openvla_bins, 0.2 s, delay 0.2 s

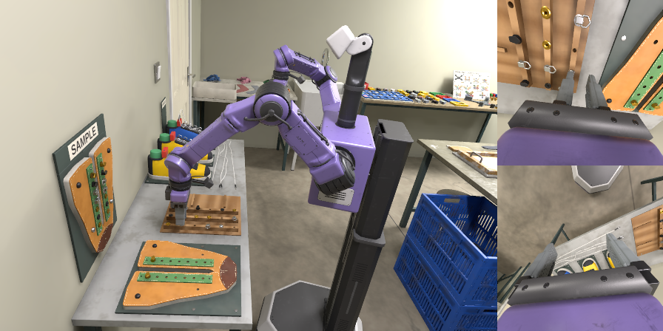R 123 -250 1376, -8 89 45, -25 42 -87, 94. L -223 175 1057, -8 89 45, 3 46 -89, 26. Base. Camera 707, 8 -89 -45

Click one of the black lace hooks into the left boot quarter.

128 128 128 128 128 128 255 137 117 153 128 128 128 70 128 128 128
